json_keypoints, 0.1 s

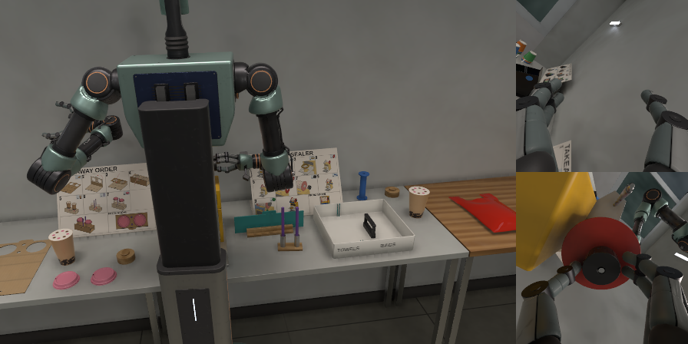R 343 -55 1090, -10 100 0, -64 -6 77, 58, tips 0 -39 145, 12 37 147, -12 37 147. L 333 535 1302, 22 97 10, 66 -22 72, 115, tips 0 67 145, 12 -65 147, -12 -65 147. Base. Camera -1207 -199 1760, 91 -1 -42, -3 -100 -3
{"right": {"points": [355.0, -174.6, 1089.6, 368.0, -52.7, 1059.6, 318.2, -57.7, 1119.9], "thumb": [0.0, -38.6, 145.4], "index": [11.5, 37.0, 146.6], "middle": [-11.5, 36.7, 146.7]}, "left": {"points": [306.5, 418.0, 1290.9, 376.8, 519.8, 1351.2, 288.5, 549.3, 1253.7], "thumb": [0.0, 66.7, 145.4], "index": [11.5, -65.4, 146.7], "middle": [-11.5, -64.8, 146.6]}, "base": [0.0, 0.0, 0.000]}

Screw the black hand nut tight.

{"right": {"points": [355.1, -174.6, 1089.6, 365.0, -53.0, 1063.4, 321.5, -57.4, 1116.2], "thumb": [0.0, -33.6, 145.4], "index": [11.5, 32.0, 146.6], "middle": [-11.5, 31.7, 146.7]}, "left": {"points": [306.6, 418.0, 1290.9, 377.0, 519.7, 1351.2, 288.5, 549.3, 1253.6], "thumb": [0.0, 66.3, 145.3], "index": [11.5, -65.4, 146.5], "middle": [-11.5, -65.1, 146.5]}, "base": [0.0, 0.1, 0.000]}
